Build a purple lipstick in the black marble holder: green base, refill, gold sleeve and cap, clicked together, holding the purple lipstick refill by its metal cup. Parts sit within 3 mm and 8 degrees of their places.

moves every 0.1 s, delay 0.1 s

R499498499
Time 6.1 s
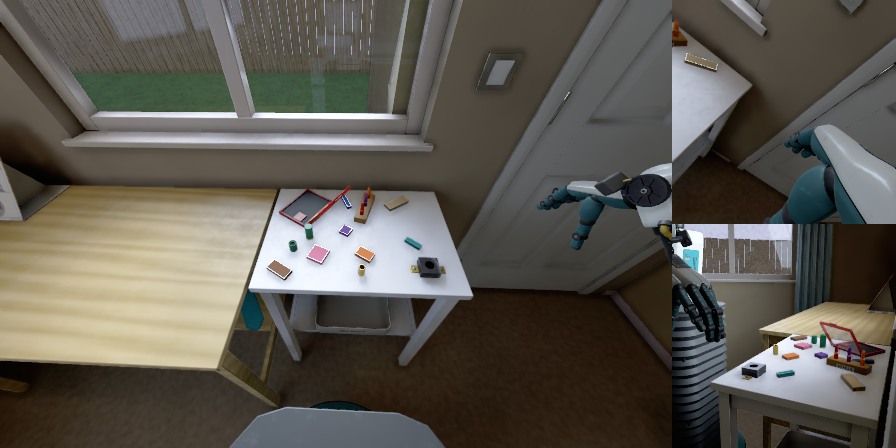C547 R626600337500600500505500600096t515488623i521606624m504606625r487607622l472604602e618593244

Rm500498500
Ri498500500m500481499r500489501l500498501
Ri496500500m500456485r500458494l502476507
Ri495500500m502445462r502437467l506446496
Rm502459456r503450448l507439468
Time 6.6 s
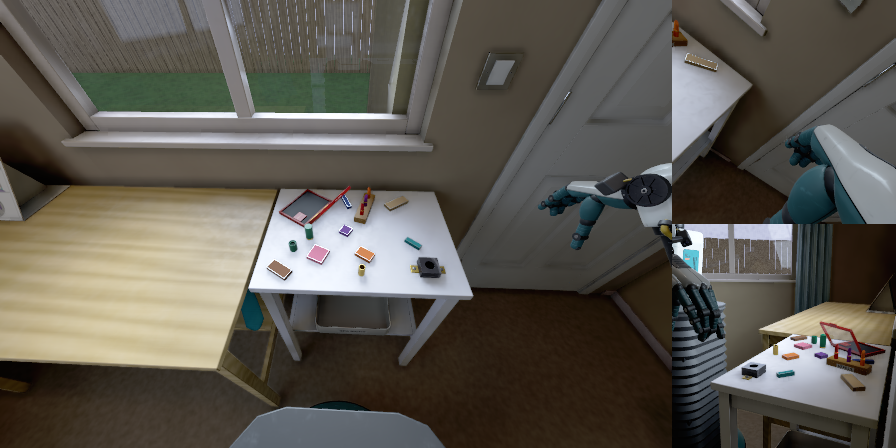C547 R626600337500600500505500600086t515488623i518605624m504572617r487577620l473589608e618593244

Ri498500500m502483469r502477457l505462455
Rl501489465
Rm500499494l500500486
Rm500500496r500500498l500501494
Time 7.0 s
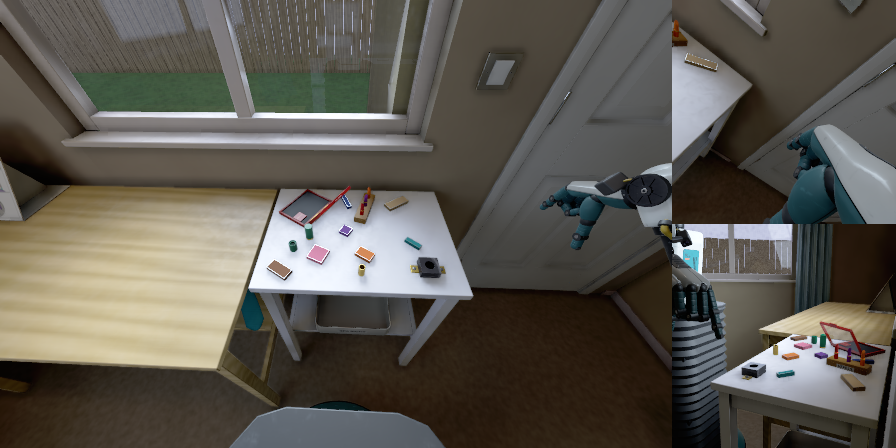C547 R626600337500600500505500600072t515488623i516605624m506544578r490539571l478538564e618593244

Rm500500497r500500498 B498501506
Rr500500498 B494504520
Rr500500498 B488507537
B484510551
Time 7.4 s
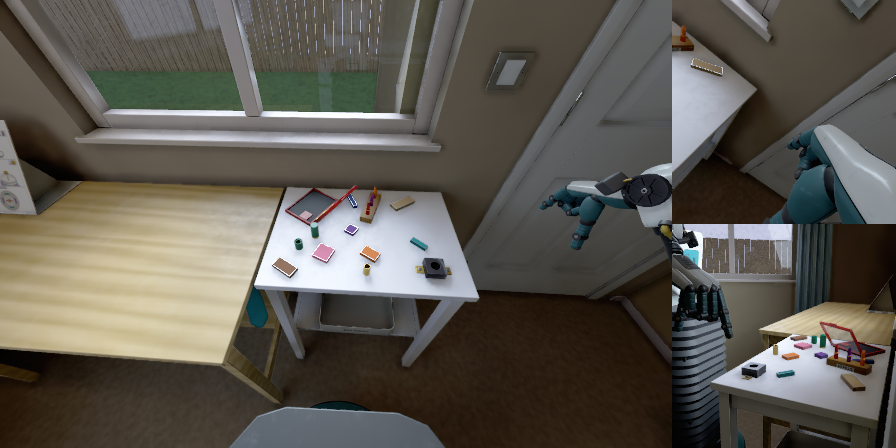C547 R625600337500600500504500600072t515488623i515605624m506544575r490539568l478539560e618592243

Rr500500498 B481512560
Rr500501499 B481512560
Rr500501499 B483510553
B488507539
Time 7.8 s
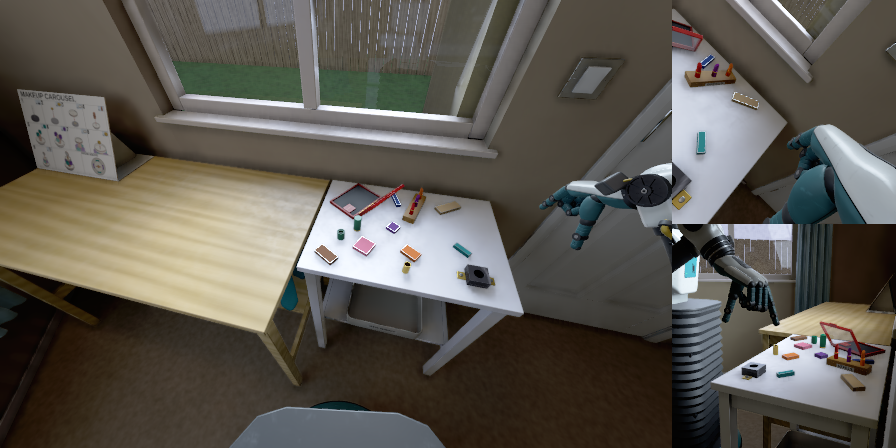C547 R626599337500600500504500600072t515488623i515605624m506544575r490540567l478539560e620593243

B494503521
hold
hold
hold
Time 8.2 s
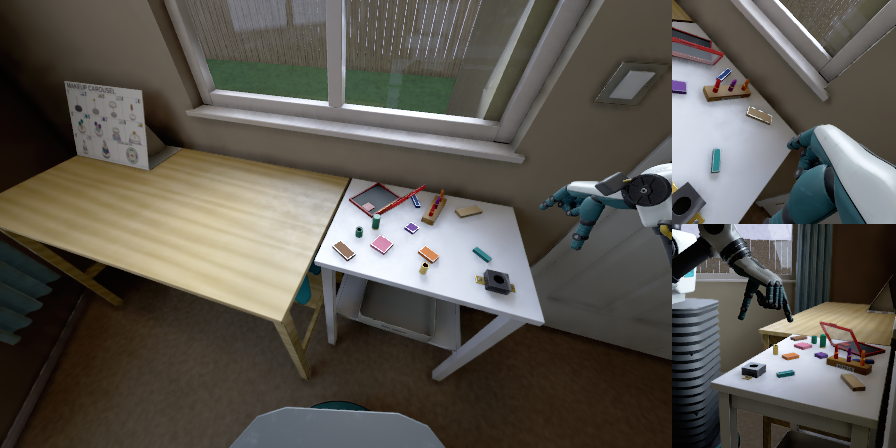C547 R626600337500600500505500600072t515488623i515606624m506544575r490540566l478539560e618593245

hold
hold
hold
hold
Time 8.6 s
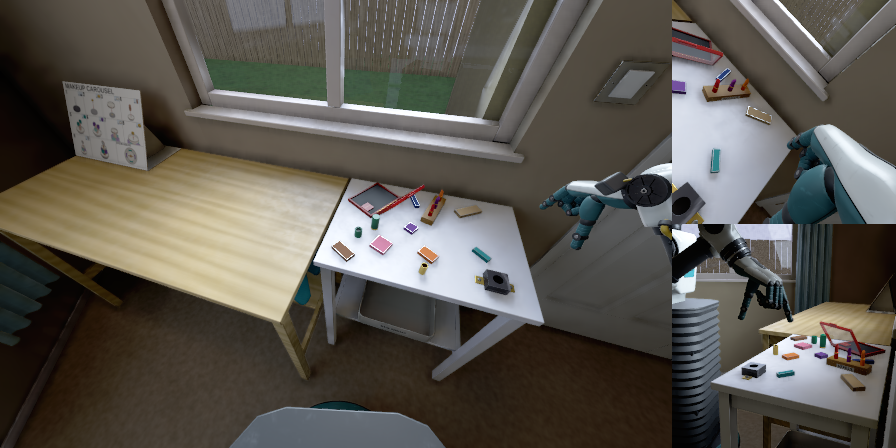C547 R626600337500600500504500600072t515488623i515606624m506544575r490540566l478539560e618593244

R498499499t500501500i500499500
R490500500500497500500t500512501i500489501
R480501501500494500500t500512501i500488501
R467504503500491500500t500515501i500485501
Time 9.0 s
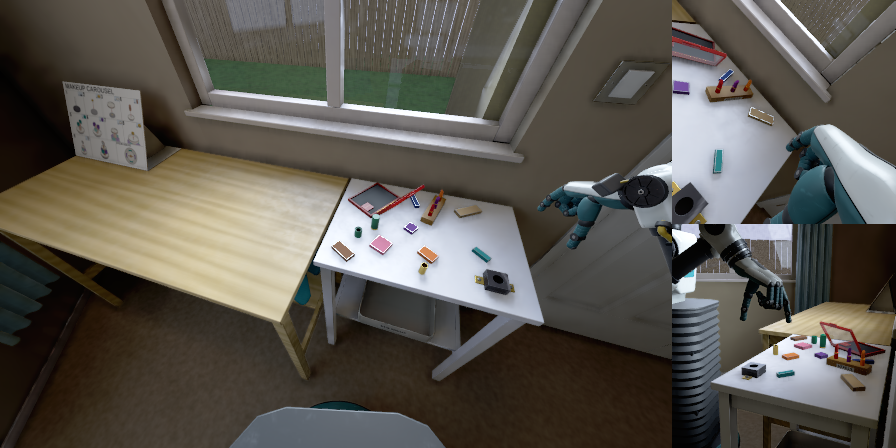C547 R624600337500600500502500600061t515495624i515598625m506544575r490540566l478539560e618593245

R457506504500488500500t500513500i500486500
R448508505500486500500t500513500i500487500
R444509505500484500500t500513500i500488500
R442509505500483500500t500512500i500489500
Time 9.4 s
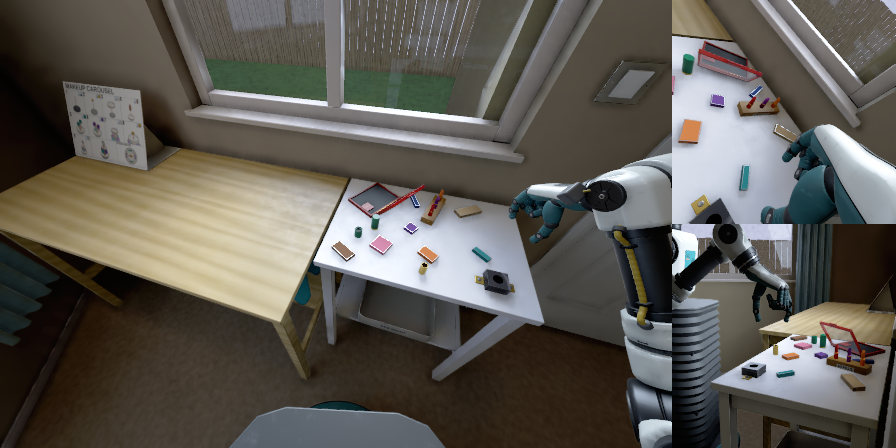C547 R606604339500600500485500599036t515511624i516581625m506544575r490540566l478539560e611601250

R444509505500484500500t500509500i500495500
R444509507500484500500t500502500i500496500
R444510509500484500500t500502500
R444509512500483500500t500502499i500496499m500500499r500500499l501500499
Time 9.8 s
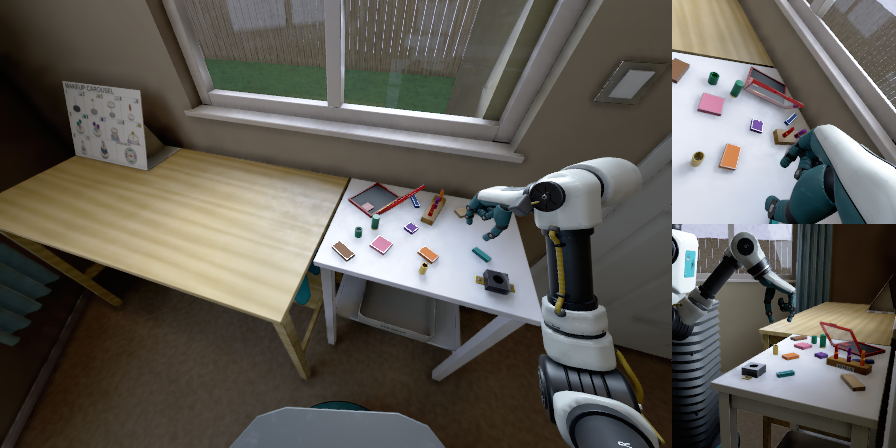C547 R584608342500600500463500593023t515520624i516573625m506544575r490540566l478539560e594612261

R444510513500483500500t501515497i501484497m500500497r500500497l501500498
R445509516500484500500t500505499i500495499m500500499r500500499l500500499
R447509517500484500500t501513497i501488497m500500498r500500498l500500498
R447509520500484500500t499493502i499509502m500500502r500500501l500500501
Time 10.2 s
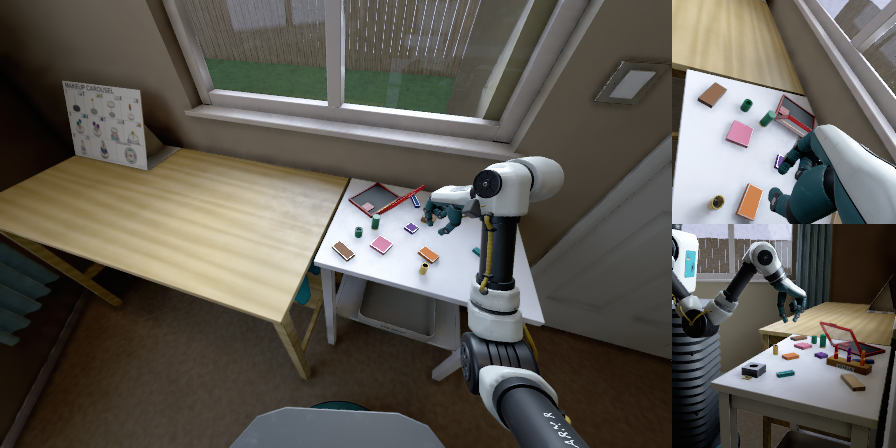C547 R562613348500600500443500582009t516529623i516563624m506544573r490540565l479539559e569618272

R448510522501484500500
R449510523501484500500r500500502
R450511523500484500500
R450513524500484500500
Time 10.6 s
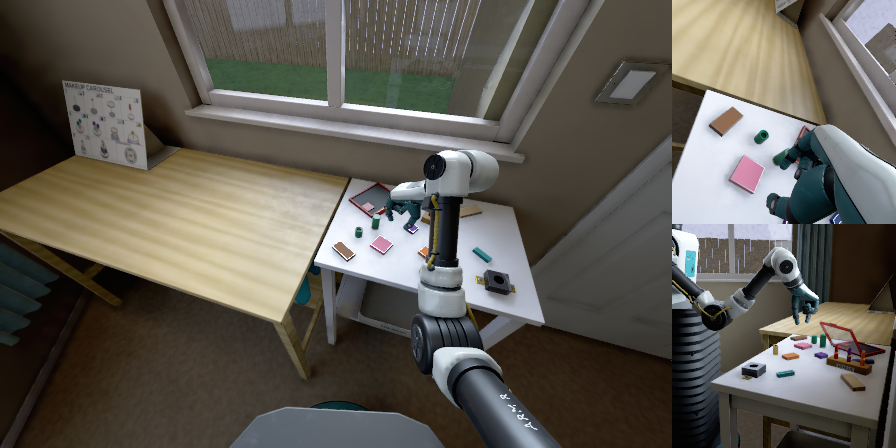C547 R542617357500600500426500567019t515523625i515571626m506544574r490540566l479539559e549614279

R451516523501484500500
R459519518501486500500
R468522514501488500500
R481520508501491500500
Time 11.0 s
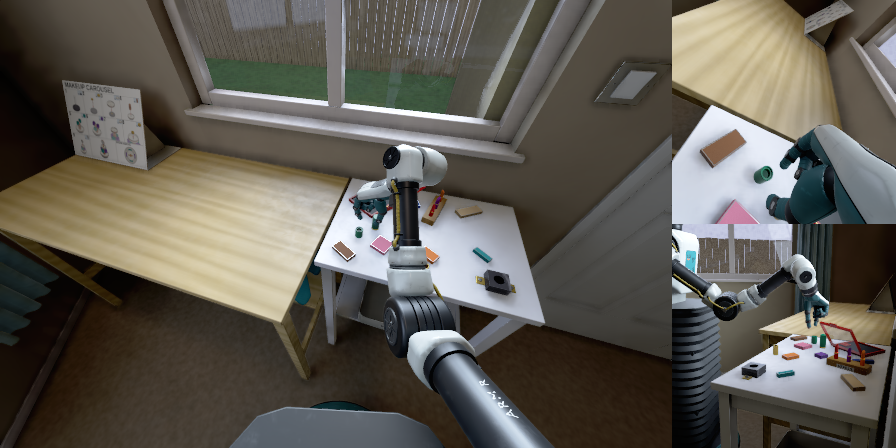C547 R524625366500600499413500549020t515522625i515571626m506544574r490540566l479539560e537607284

R491515504501494500500
R497507500
hold
hold
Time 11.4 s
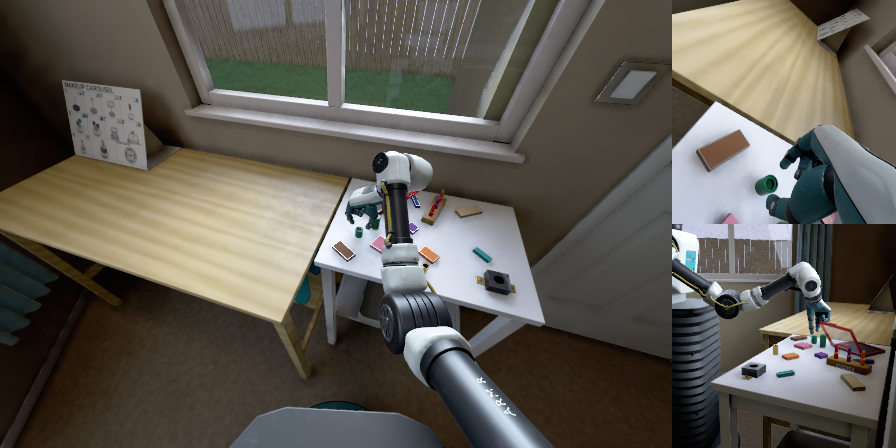C547 R521631368500600500410500543020t515522625i515571626m506544574r490540566l479539560e535606285

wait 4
R499497499
hold
hold
hold
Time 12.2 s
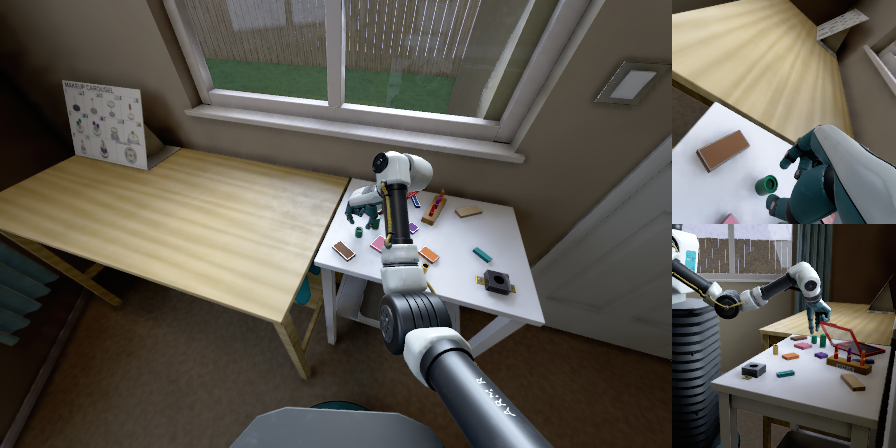C547 R521630368500600500410500543020t515522625i515571626m506544574r490540566l479539560e535606285

R498502499t501503500i500499500
R498506500t501502500i500498500
R497510500t500501500
R498511500
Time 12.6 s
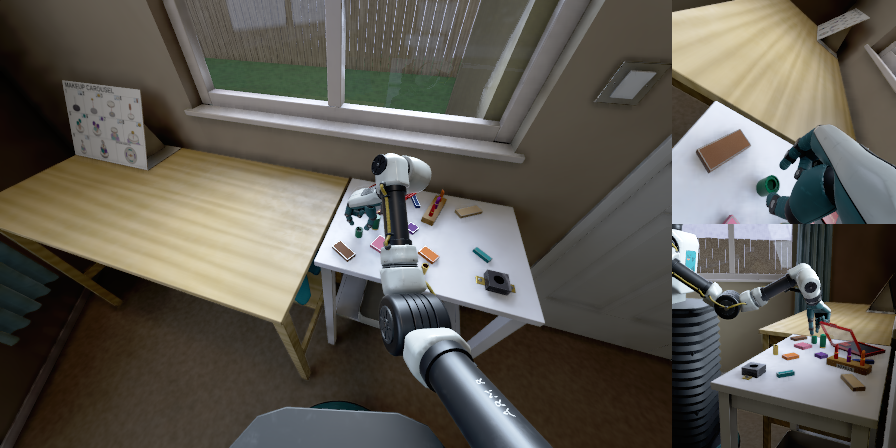C547 R520632368500600500410500543018t515524625i515570626m506544574r490540566l479539560e535606285

R498510500
R499507500t500506500i500495500
R499503499
R499502499t500506500i500494500
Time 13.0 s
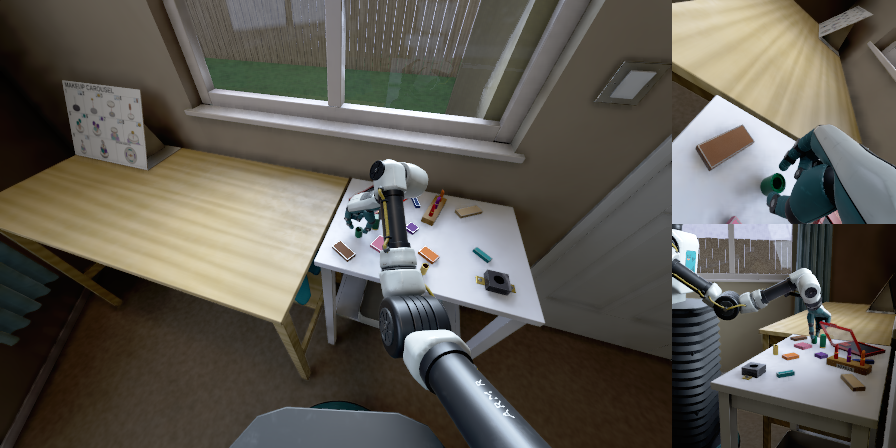C547 R520637368500600500410500543014t515527625i516567626m506544574r490540566l479539560e535607284

R499500499t500505500i500494500
Rt500501499i500498499
Rt501507498i501494498m500500499r500500499l500500499
Rt501512496i501489496m500500497r500500497l501500497
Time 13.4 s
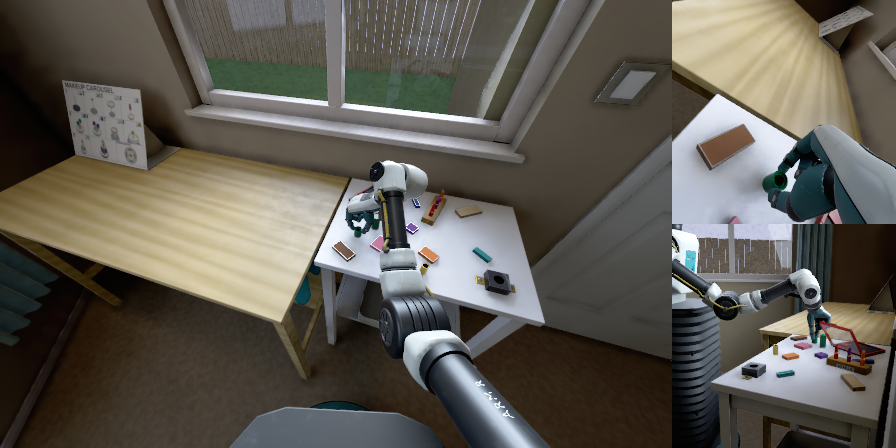C547 R520637368500600500410500543010t515529625i515564626m506544574r490540566l479539560e535607284

Rt501515496i502486496
Rm500500497r500500497l501501497
Rt501514496m500500497r500500497l501500497
Rm500500497r500500497l500500498
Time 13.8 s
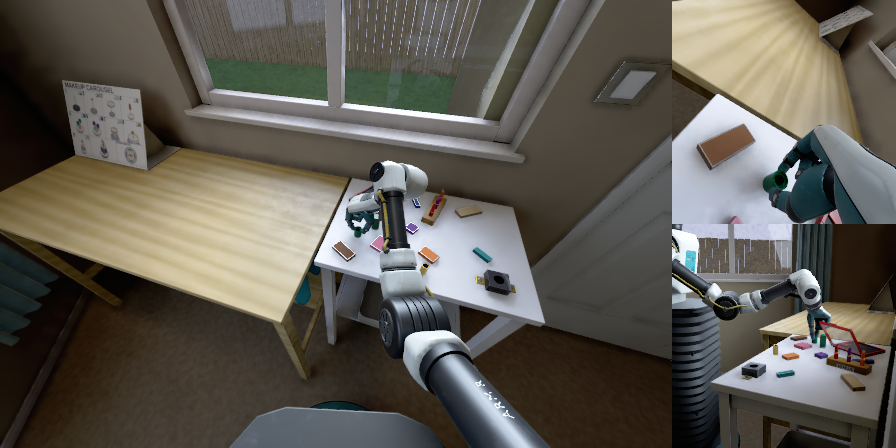C547 R520637368500600500410500543008t515531624i516563625m506544571r490540563l479540556e535607284

Rm500500497r500500497l500500498
R500494499t502516495i502485495m500500497r500501497l500500498
R500485499i502484495m500500497l500501498
R506475496500501500500m500500497r500501498l500501498
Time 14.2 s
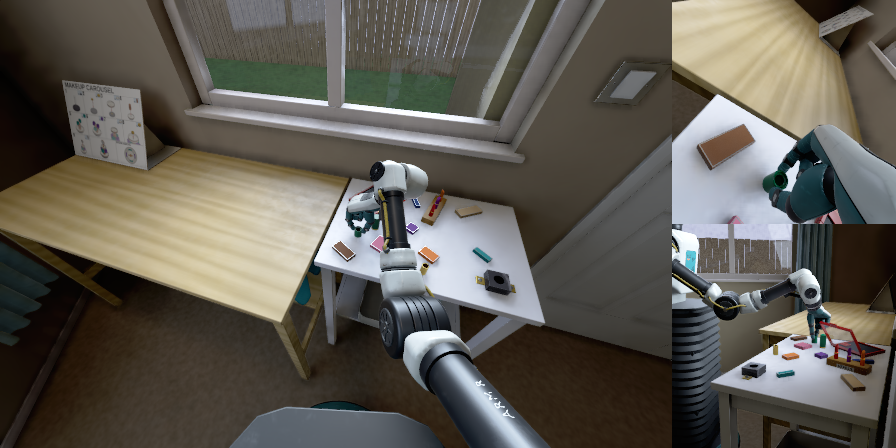C547 R520636368500600500410500543008t515531624i516563625m506544567r490540559l479540553e535607284

R516467491t502516495m500500497r500501498
R530468484500502500500
R541475479m500501498r500501499l500501499
R548485475499502500500
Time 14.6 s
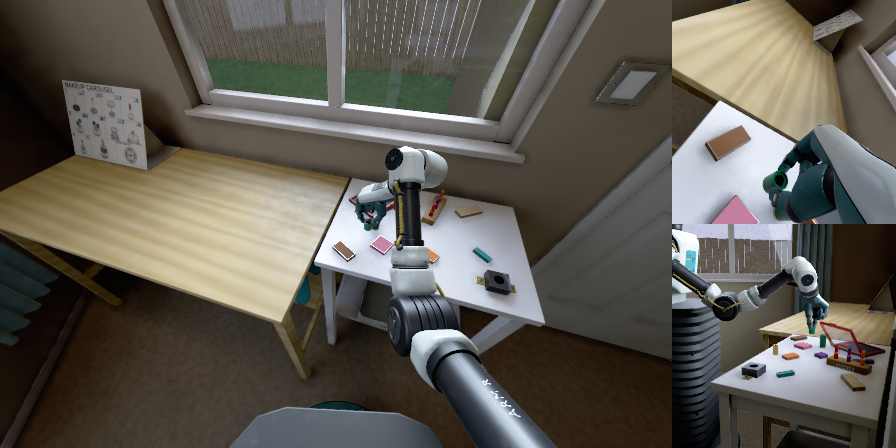C547 R529625364500600501411500545007t515531624i515563625m506544564r490541557l478541552e539607285

R550493474499502500500
R550496473r499501499
R550498473500502500500
R550498474
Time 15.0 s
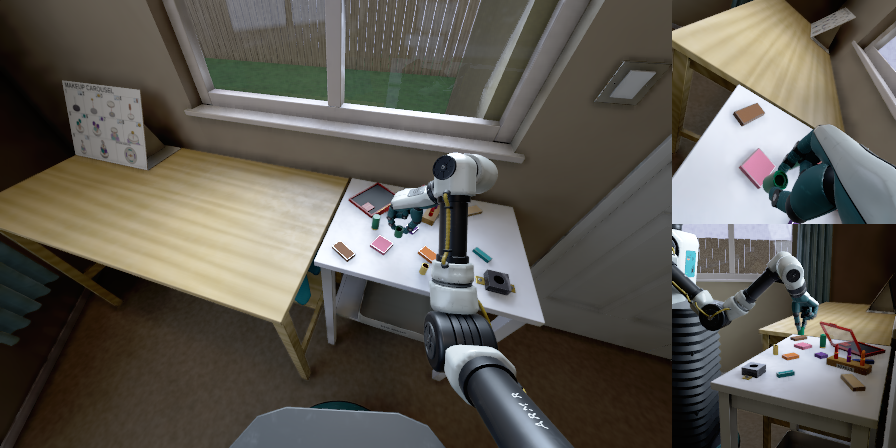C547 R549622354500600500412500547008t515531624i515563625m506545563r490542556l478542551e555614280

R551499474499502500500
R551498474499502500500
R551499473500502500500
R550498474500502500500
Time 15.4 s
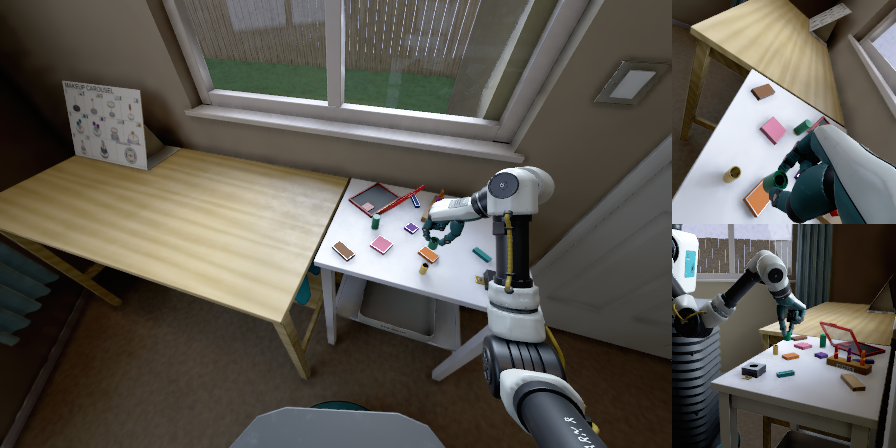C547 R569622343500600500413500550008t515531624i515563625m506545563r490542556l478542551e577616270

R551499473500502500500
R551499474500502501500
R551502474500502501500
R547505475500502500500
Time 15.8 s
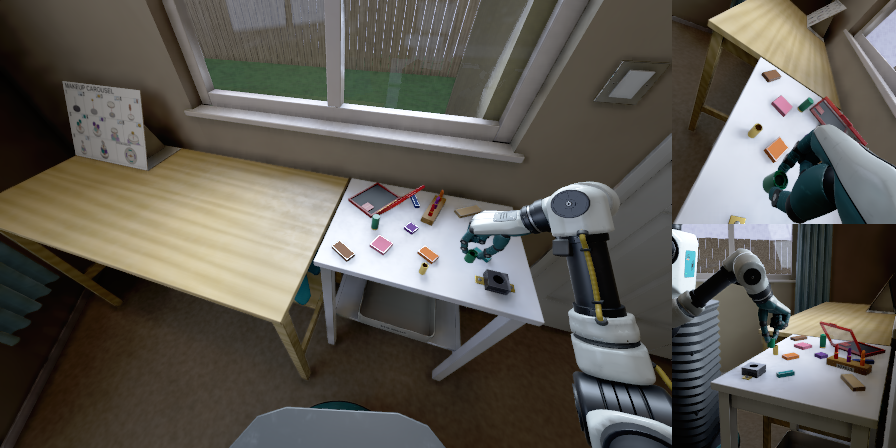C547 R590623333500600500414499552008t515531624i515563625m506545563r490542556l478542551e601610254

R540510478500502500500
R528513485
R516514491500501500500
R506510496
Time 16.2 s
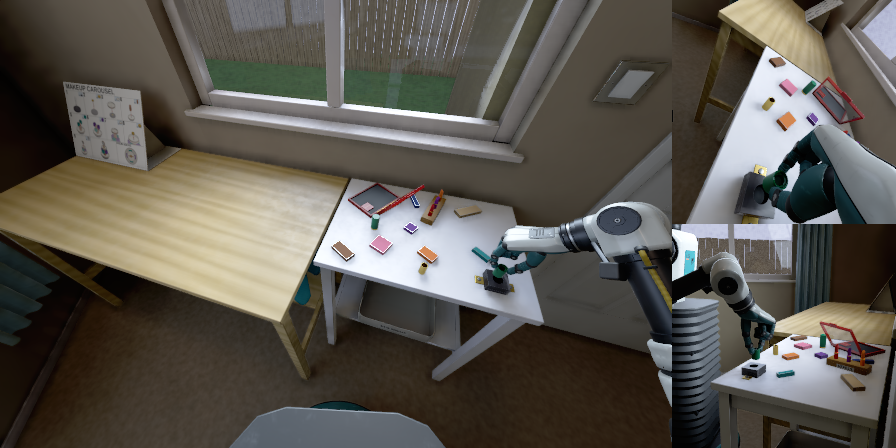C547 R604628326499600500416499554008t515531624i515563625m506545563r490542556l478542551e616599240

R501504498
R500500499500500499500
hold
hold
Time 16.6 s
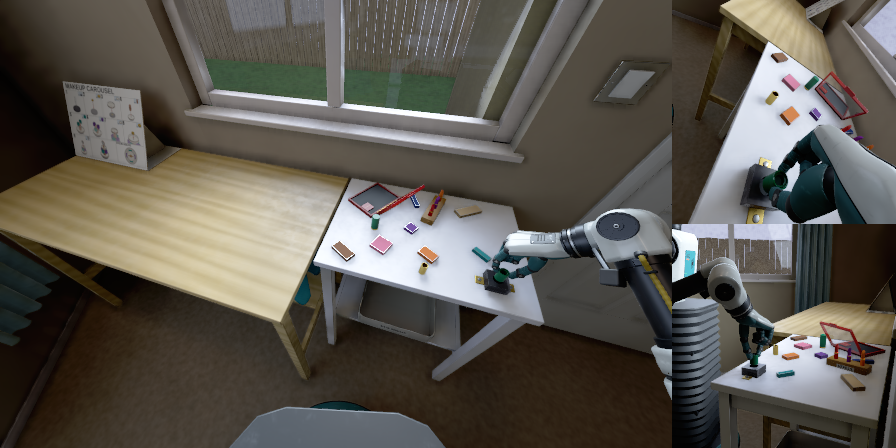C547 R606630325500600500416500554008t515531624i515563625m506545563r490542556l478542551e616599238

R499498499499500500500
R499499500496500499500
R500501501493500499500
R500503501
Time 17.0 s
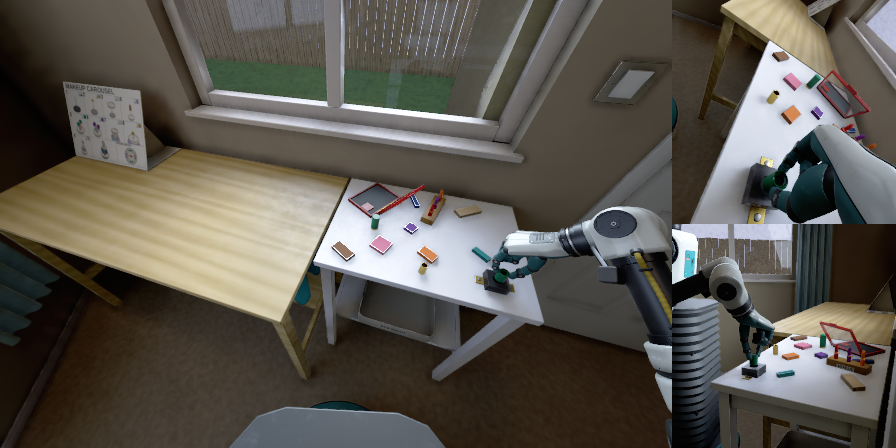C547 R606630325501600497416502554008t515531624i515563625m506545563r490542556l478542551e615600240

R499504500498500499500
R499504498
R499504498
R500505499
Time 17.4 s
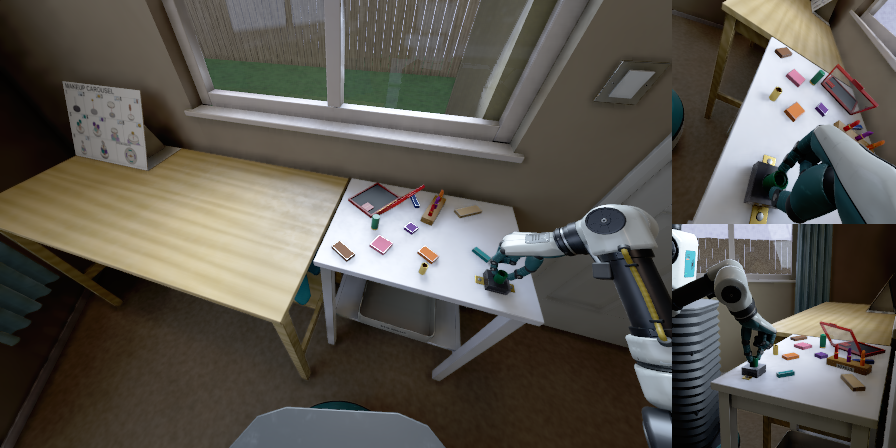C547 R606632325501600493416505554008t515531624i515563625m506545563r490542556l478542551e613603243

R499505499
R499504499
R499503499
hold
